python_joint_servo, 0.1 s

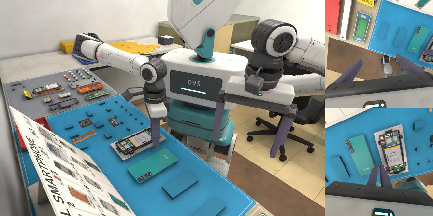R joints 120 26 -98 112 -63 85 -46, 353 -62 46, 0 0 -100, -78 -63 0, 11. L joints 130 45 -95 100 -58 107 -122, 393 213 171, 0 0 -100, 0 -100 0, 128. Torso joints 209. Base. Camera 840 198 514, -77 -37 -52, -44 90 0
right.servo_j([2.095, 0.451, -1.718, 1.963, -1.100, 1.476, -0.796])
right.gripper.move(0.011)
left.servo_j([2.270, 0.784, -1.667, 1.738, -1.005, 1.871, -2.121])
left.gripper.move(0.128)
torso.move(0.209)
base.move(0.000, 0.000, 0.000)

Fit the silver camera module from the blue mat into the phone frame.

right.servo_j([2.060, 0.560, -1.725, 1.947, -1.144, 1.525, -1.158])
right.gripper.move(0.009)
